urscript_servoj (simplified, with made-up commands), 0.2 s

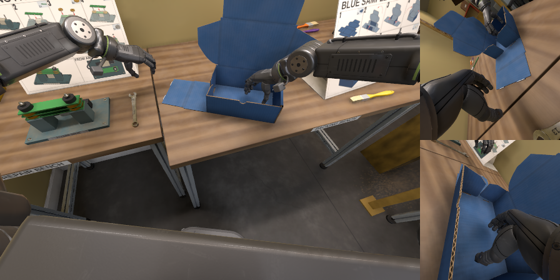R joints 108 35 -125 91 107 -29 -1, 586 -105 47, -1 0 -100, 66 75 -1, 59, tips 13 3 104, 17 75 106, 4 76 106, -10 76 102, -23 74 92. L joints 95 58 -102 78 127 -45 -69, 621 291 86, 30 -2 -95, -37 92 -13, 44, tips 13 -11 104, 18 -67 105, 4 -68 105, -10 -68 102, -23 -70 92. Torso joints 691. Base. Head 6 57. Camera 124 8 467, 53 5 -84, 10 -99 0
right: servoj([1.8870, 0.6121, -2.1877, 1.5866, 1.8639, -0.5070, -0.0259])
right: rq_move(67)
right: set_thumb([0.013, 0.003, 0.104])
right: set_index([0.017, 0.075, 0.106])
right: set_middle([0.004, 0.076, 0.106])
right: set_ring([-0.010, 0.076, 0.102])
right: set_little([-0.023, 0.074, 0.092])
left: servoj([1.6524, 1.0131, -1.7754, 1.3603, 2.2086, -0.7849, -1.1980])
left: rq_move(116)
left: set_thumb([0.013, -0.011, 0.104])
left: set_index([0.018, -0.067, 0.105])
left: set_middle([0.004, -0.068, 0.105])
left: set_ring([-0.010, -0.068, 0.102])
left: set_little([-0.023, -0.070, 0.092])
set_torso([0.691])
set_base([0.000, 0.000, 0.0000])
set_head([0.1007, 1.0009])

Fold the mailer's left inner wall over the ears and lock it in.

right: servoj([1.8268, 0.5931, -2.2132, 1.5704, 1.8007, -0.4428, 0.0101])
right: rq_move(66)
right: set_index([0.017, 0.076, 0.105])
right: set_little([-0.024, 0.078, 0.091])
left: servoj([1.6529, 1.0150, -1.7755, 1.3630, 2.2082, -0.7844, -1.1974])
left: set_thumb([0.012, -0.011, 0.105])
left: set_middle([0.004, -0.067, 0.105])
set_base([0.000, 0.000, 0.0005])
